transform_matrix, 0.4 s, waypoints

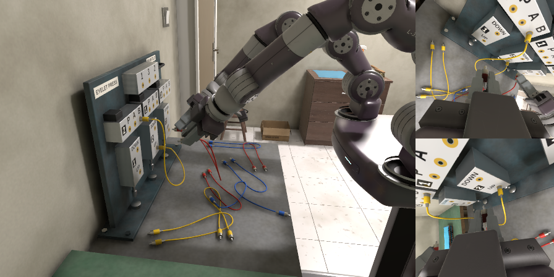R 652 -97 222, 63 50 -59, -1 -76 -65, 13. L 582 101 275, 64 -26 -72, 21 -84 50, 12. Base. Camera 430 777 592, 13 -90 -42, -99 -14 0
right matrix: 0.777 -0.007 0.630 0.652 -0.412 -0.762 0.500 -0.097 0.477 -0.647 -0.595 0.222; gripper: 0.013
left matrix: 0.740 0.214 0.638 0.582 0.471 -0.842 -0.264 0.101 0.480 0.496 -0.723 0.275; gripper: 0.012
base: 0.000 0.000 0.000

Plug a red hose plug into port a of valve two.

right matrix: 0.770 -0.007 0.638 0.688 -0.417 -0.762 0.495 -0.098 0.483 -0.647 -0.590 0.222; gripper: 0.000
left matrix: 0.768 0.015 0.641 0.667 0.415 -0.773 -0.479 0.076 0.489 0.634 -0.600 0.302; gripper: 0.000
